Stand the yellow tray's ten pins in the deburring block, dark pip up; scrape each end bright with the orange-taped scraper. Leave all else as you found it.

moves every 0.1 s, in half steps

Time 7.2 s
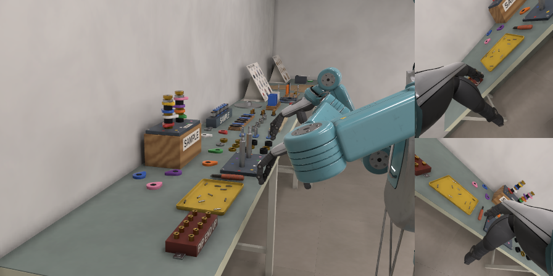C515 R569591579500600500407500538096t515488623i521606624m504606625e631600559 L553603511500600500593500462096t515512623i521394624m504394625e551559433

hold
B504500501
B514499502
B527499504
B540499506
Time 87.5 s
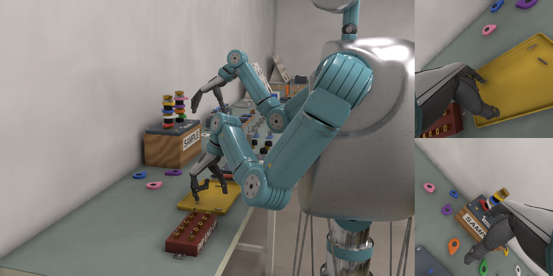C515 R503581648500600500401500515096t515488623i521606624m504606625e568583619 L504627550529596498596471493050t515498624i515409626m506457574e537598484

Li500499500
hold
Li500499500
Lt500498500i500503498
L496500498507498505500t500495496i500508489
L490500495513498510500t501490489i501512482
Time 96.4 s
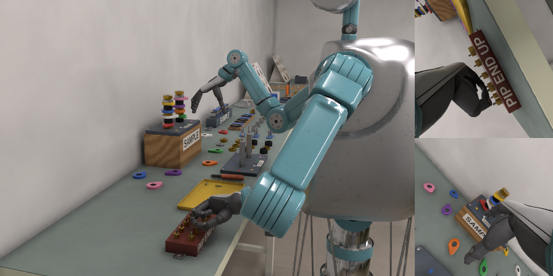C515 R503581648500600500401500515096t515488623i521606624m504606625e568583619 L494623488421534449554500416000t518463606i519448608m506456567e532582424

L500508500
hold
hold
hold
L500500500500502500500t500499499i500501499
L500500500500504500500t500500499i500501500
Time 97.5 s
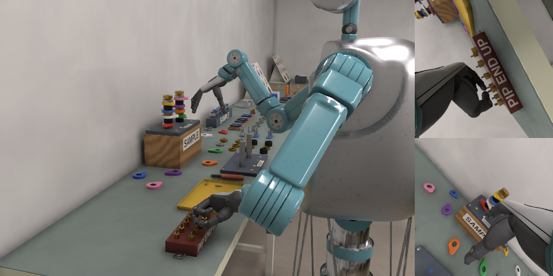C515 R503581648500600500401500515096t515488623i521606624m504606625e568583619 L495621489421538451553500415002t517467606i519444608m506456567e531580424

L520460530517504465500t499514500i498484499m500501504
L526464543519506455500t498515501i498482499m500501504
L531470555521508451500t498515509i498482507m500499504
L534480565521508448500t498515515i498482515
L535490570521508448500t500517515i499485516m500499502e469500534
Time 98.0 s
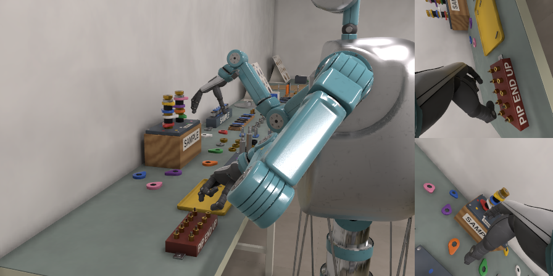C515 R503581648500600500401500515096t515488623i521606624m504606625e568583619 L502614501442573464547494412037t515488616i515416616m506457573e526577426

L535502570520506446500t501510509e471502537
L534510568520506446500t502503503e477502535
L530518564517506446500t500500501
L527524556516504447500t501500500
L521526543515502450500t499501500
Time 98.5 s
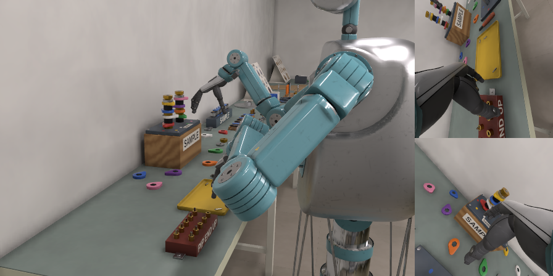C515 R503581648500600500401500515096t515488623i521606624m504606625e568583619 L512618519482596480538488408051t516498625i515408625m506456574e520578435

L515526530513502457500
L509526516509502471500
L504524507504502483500
L503514503
L500506500
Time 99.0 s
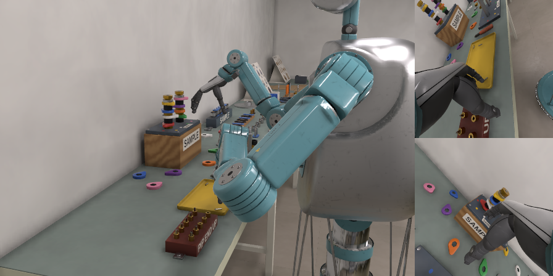C515 R503581648500600500401500515096t515488623i521606624m504606625e568583619 L515624524505599487534486407051t516498625i515408625m506456574e520579435

hold
hold
hold
L500510500
L498520501
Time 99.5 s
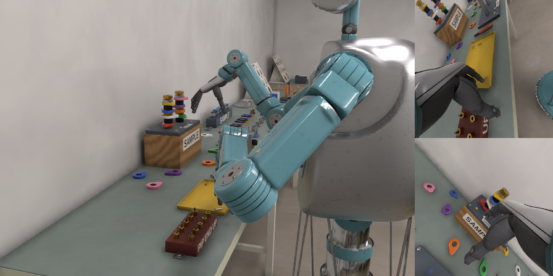C515 R503581648500600500401500515096t515488623i521606624m504606625e568583619 L515626524505599487534486407051t516498625i515408625m506456574e521579435

L498522501
L498520501
L500514500
L500510500
L500506500
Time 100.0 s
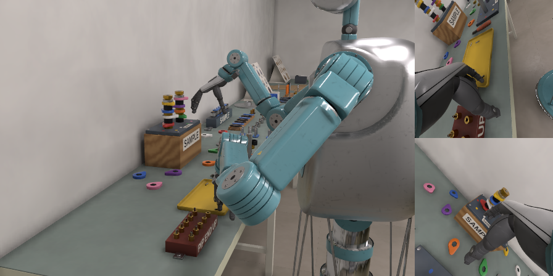C515 R503581648500600500401500515096t515488623i521606624m504606625e568583619 L515630524505599487534486407051t516498625i515408625m506456574e522581435

L500504503
L496502508
L493500514
L493500516
L494500518
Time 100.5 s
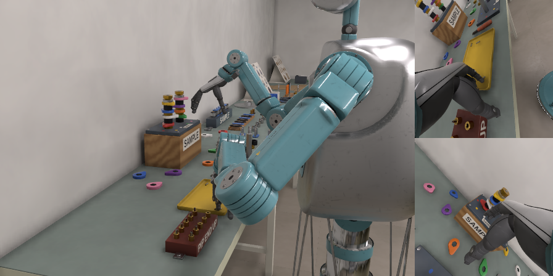C515 R503581648500600500401500515096t515488623i521606624m504606625e568583619 L514630527505599487534486407051t516498625i515408625m506456574e521582438

L494500518
L493500519
L493500519
L494498518
L494500518
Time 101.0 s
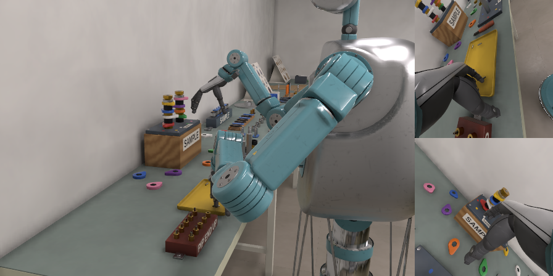C515 R503581648500600500401500515096t515488623i521606624m504606625e568583619 L512630532505599487534486407051t516498625i515408625m506456574e520583443

L494500518
L496500511
hold
hold
hold
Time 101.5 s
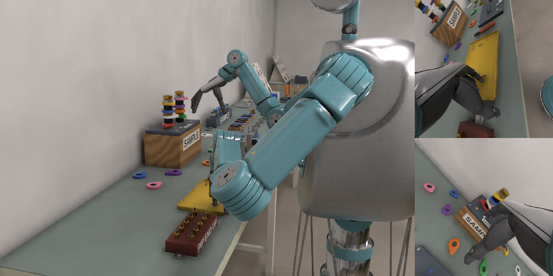C515 R503581648500600500401500515096t515488623i521606624m504606625e568583619 L512630534505599487534486407051t516498625i515408625m506456574e519583445

hold
hold
hold
L500484503503502500500
L496466508504502502500
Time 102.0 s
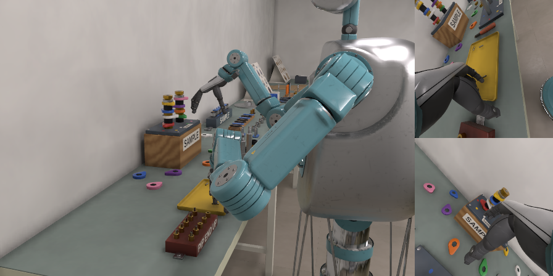C515 R503581648500600500401500515096t515488623i521606624m504606625e568583619 L511628534504599488533487407051t516498625i515408625m506456574e519583445

L492450528510504502500
L487446553517506504500
L481458576521508506500
L477476590522508508500
L477496588522506508500
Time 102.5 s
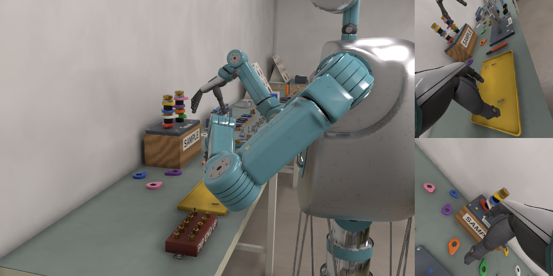C515 R503581648500600500401500515096t515488623i521606624m504606625e568583619 L507618552499600504528504404051t516498625i515408625m506456574e516582454

L480514575521506506500
L487524550515506506500
L494524526511504504500
L498516510
hold
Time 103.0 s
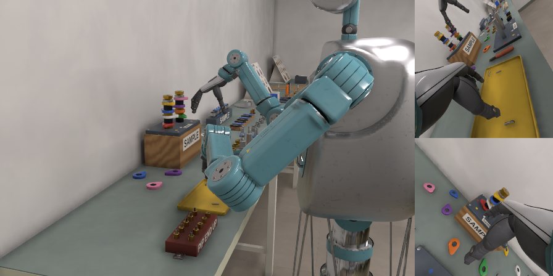C515 R503581648500600500401500515096t515488623i521606624m504606625e568583619 L504622562497599514524514404051t516498625i515408625m506456574e517585460

hold
hold
L503518500500504500500
L504534502500506500500
L504534502
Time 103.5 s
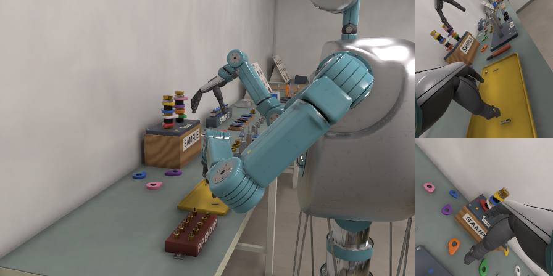C515 R503581648500600500401500515096t515488623i521606624m504606625e568583619 L505627562497599514522514403051t516498625i515408625m506456574e518586460

L501524502498502501500
L500516500
L500510500
L502506499
L502504496
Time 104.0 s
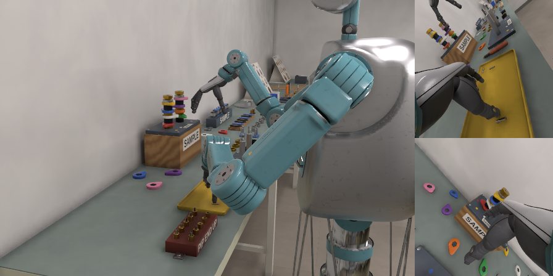C515 R503581648500600500401500515096t515488623i521606624m504606625e568583619 L505630562497599513521514403051t516498625i515408625m506456574e519587461

L502502490
L503500485
L503500482
L503500482
L502500487
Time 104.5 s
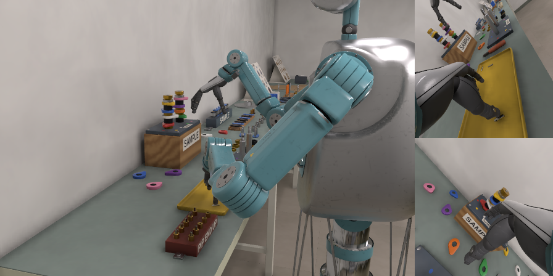C515 R503581648500600500401500515096t515488623i521606624m504606625e568583619 L506630558496599513521514403051t516498625i515408625m506456574e520587457

hold
hold
hold
hold
hold
hold
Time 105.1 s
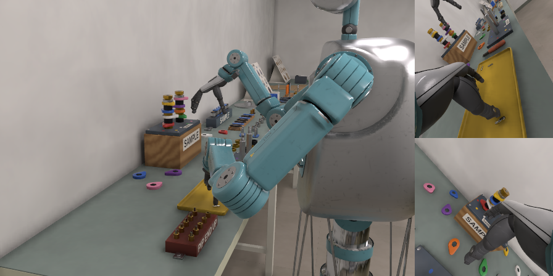C515 R503581648500600500401500515096t515488623i521606624m504606625e568583619 L506630558497599513521514403051t515498625i515408625m506456574e520587456

Ri498500500m500487500
Ri496500500m500461491
Ri495500500m501443468
Rm502453453
Ri498500500m502476459
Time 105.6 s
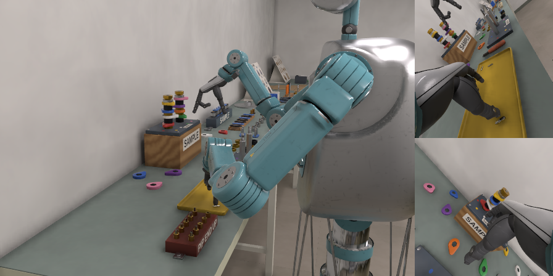C515 R503581648500600500401500515072t515488623i516604624m505546588e568583619 L506630558497599513521514403051t515498625i515408625m506456574e520587456

hold
hold
hold
Re508498509
Re526494531
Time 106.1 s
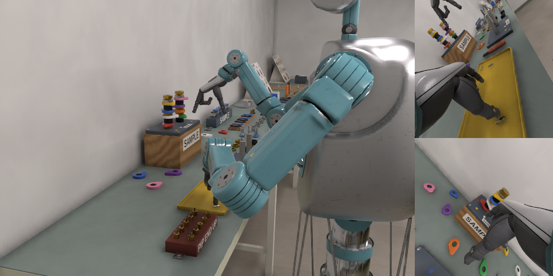C515 R502581648500600500401500515071t515488623i516605624m506543575e569583620 L506630558497599513521514403051t515498625i515408625m506456574e520587456

Re541488549
Re545484556
Re547478555 Le494496500
Re545472553
Re544464552
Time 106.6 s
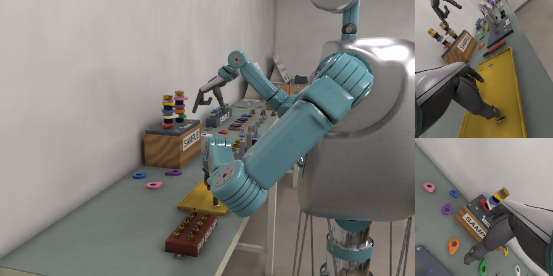C515 R502581648500600501401500515071t515488623i516605624m506543575e580578634 L506630558497599513521514403051t515498625i515408625m506456574e519587456

Re543460550
Re540456547
Re537452544
Re534450540
Re530448535
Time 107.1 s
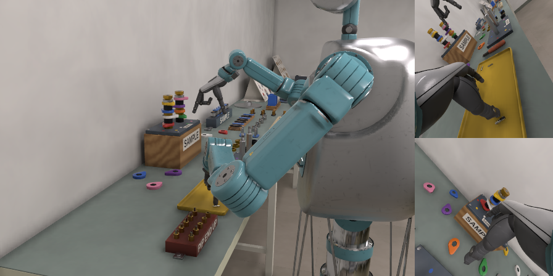C515 R502581648500600501401500515071t515488623i516605624m506543575e590566646 L506630558497599513521514403051t515498625i515408625m506456574e519587456

Re526446531
Re523446527
Re519448523
Re516452518
Re513452515
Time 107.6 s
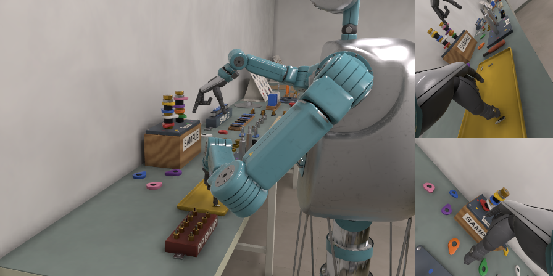C515 R502581648500600500401500515071t515488623i516605624m506543575e596552653 L506630558497599513521514403051t515498625i515408625m506456574e519587456

Re510454512
Re511460509
Re506460508
Re505462506
Re504462505
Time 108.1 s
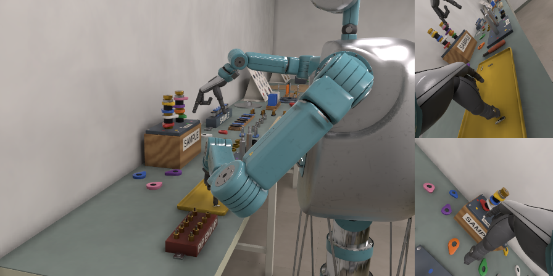C515 R502581648500600500401500515071t515488623i516605624m506543575e598541655 L506630558497599513521514403051t515498625i515408625m506456574e519587456

Re503466503
Re503464503
Rt500501500i500499500e498468501
R502504490498506501500t500507501i499493501 L497486497
R505510475497516500500t500512501i500489501 L496470493500498500500
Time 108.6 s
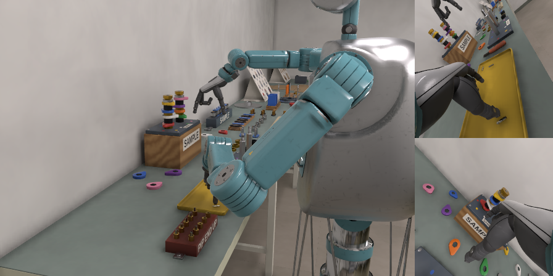C515 R503582646499600500402500518065t515492624i515601625m506543575e599533656 L506628558497599513521514403052t515499625i515408625m506456574e519586456

R505518454497526500500t500514500i500486499 L489454475499490498500
R507524434497530500500t500513495i500486492e482500497 L480442454497484497500
R508528423496528501500t500512489i500486485 L468438435496482498500
R509528421497526503500t500512484i500489485 L462440422496482498500
R509530421497524503500t500509487i501490490 L460446413497482500500
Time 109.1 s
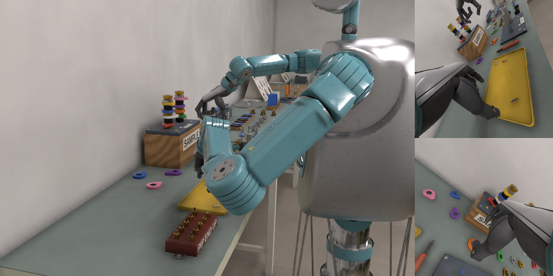C515 R505588628498600497409499541032t516513612i516578610m506543575e594535655 L499613542496599511535511407052t515499625i515408625m506456574e516580445

R509530421497524500500t501511492i502490496 L459454409497484500500
R508530420497522500500t501511497i501491499 L458458407496484498500
R508530420497520500500t501510499i501488500 L458460407496486498500
R508530423498520501500t501509499i500495500e441518477 L458464407496486498500
R508530423498518501500i501495500e436516471 L457466406497486497500
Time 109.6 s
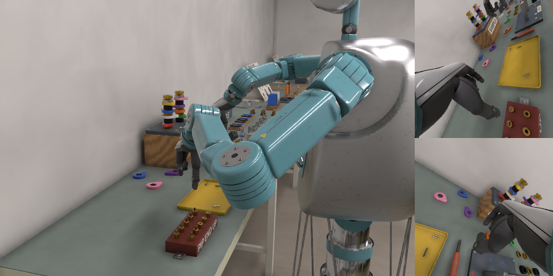C515 R507596608496600496419500558011t517528606i518564608m506543574e580540650 L488603518496600507548508413052t515499625i515408625m506456574e519568425

R508532420498518501500t501504500i501497500 L455468404497486497500
R508532420498518501500t500499500i500498499 L455470404497486500500
R509532421497518503500t500501498i501492497m500500498e434524453 L455472404497486500500
R509532421497518503500t500501500i500499500m500501500e435524448 L457472403497488497500
R508532423498518501500t500502500i500499500 L457472403497488497500
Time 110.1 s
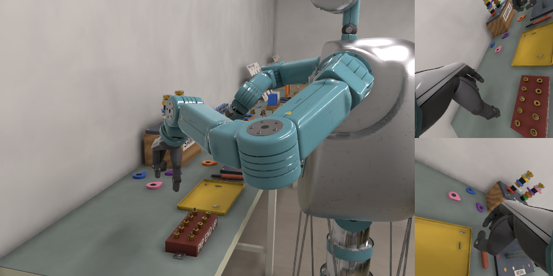C515 R509605586494600494429500571006t518531606i518559607m506544574e563546639 L476595492497600505558506419052t515499625i515408625m506456574e527553409

R508534423498518501500t501508498i501495498m500500499 L454474403499486498500
R508534423498520501500t500502501i500501501m500500501 L454476403497484500500
R509536424498520501500t500500501e454542424 L456476401496484498500
R509536424498520501500i499504502m500500501e454526421 L457476403497484497500
R509538424498520501500e457520418 L457478403497482497500
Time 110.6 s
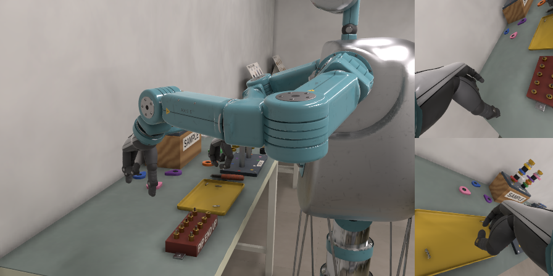C515 R511614566491599494443500582004t518533607i518561608m506544575e549557620 L464588466498600503569503428052t515499625i515408625m506456574e535540401

R508540425497522503500e469532417 L459482409497480497500
R508542425497524503500e480544415 L464482418496480498500
R509544430498528504500 L474486438496484498500
R507546437498530504500 L482492460497488497500
R504540455500522503500 L490498479499492498500
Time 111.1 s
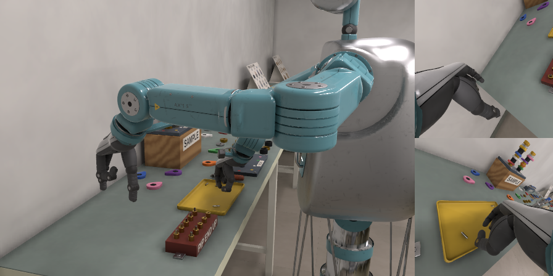C515 R513626548487599495465500594005t518533607i518561608m506544574e544568597 L457585449501600500579499439052t515499625i515408625m506456574e538536399

R502532475498512501500
R502520490498506501500
hold
hold
hold
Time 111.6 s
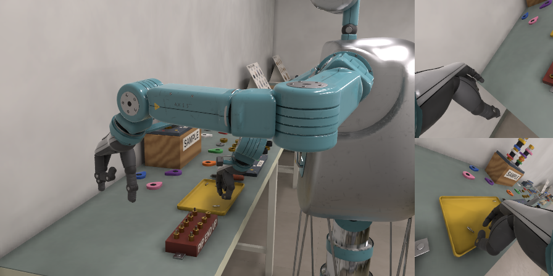C515 R513629546487599495469500595005t518533607i518561608m506544574e545571592 L457585449500600500580500440052t515499625i515408625m506456574e538536399

R490512495e509514492
R484522490500498500500e514526483
R484526490e514524483
R488524495e510518487
R492520496e511516491
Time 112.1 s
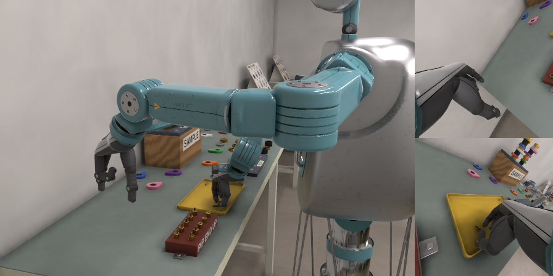C515 R510635544487599495468500595005t518533607i518561608m506544574e548576589 L457585449500600500580500440052t515499625i515408625m506456574e538536399

R497516497e510518494
R500512497e509516495
R500508500e509512498
Re506506498
hold
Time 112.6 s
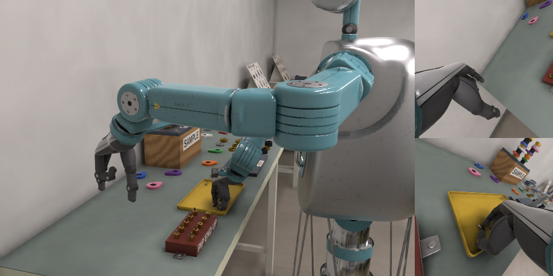C515 R510636544487599495468500595004t518533606i518561608m506544574e550579588 L457585449500600500580500440052t515499625i515408625m506456574e538536399

hold
Rt500503500i500497500
Rt500505500i500495500
hold
Ri501495500
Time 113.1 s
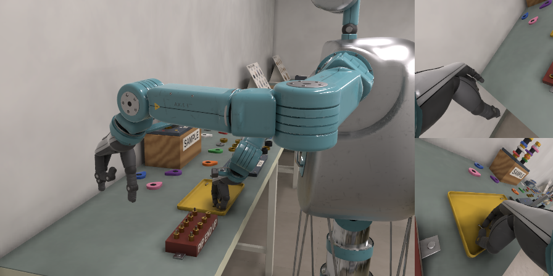C515 R510636544486599495468500595000t518537606i518557608m506544574e550579588 L457585449500600500580500440052t515499625i515408625m506456574e538536399

Ri501495500
Ri501495500
Rt500502500i500496500
Rt500499499i500499499
Rt500501498i500498498m500500497
